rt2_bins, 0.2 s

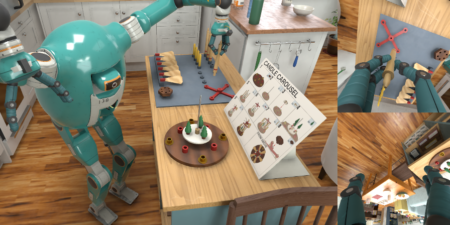R 334 -387 339, 34 0 -94, 0 100 0, 126, tips 0 -75 146, 12 74 147, -12 74 147. L 418 463 223, 1 1 -100, -54 -84 -2, 0, tips 0 8 144, 12 -13 147, -12 -2 144. Base. Camera 901 -633 728, -46 66 -60, 82 58 1

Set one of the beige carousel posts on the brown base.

0 128 128 128 128 128 128 0 128 128 128 128 128 128 128 128 128 150 89 129 129 127 128 255 128 128 128 128 128 128 128 128 128 128 128 128
